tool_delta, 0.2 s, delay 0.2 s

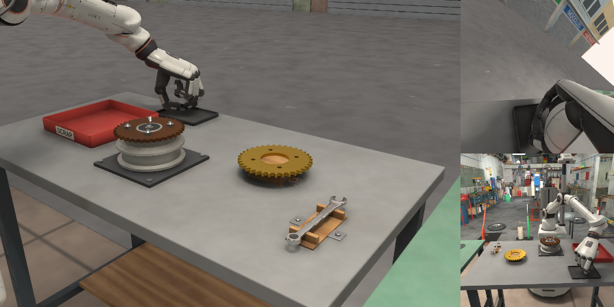R -142 398 1261, 5 100 1, 98 -5 17, 0, tips 24 51 154, 26 79 157, 10 64 89, -14 61 80, -31 60 73. Base. Camera 409, -1 39 92, 100 1 0

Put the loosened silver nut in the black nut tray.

R500500506500500500501t501504498i501496498m500499501r500500500l501500500 B500500500
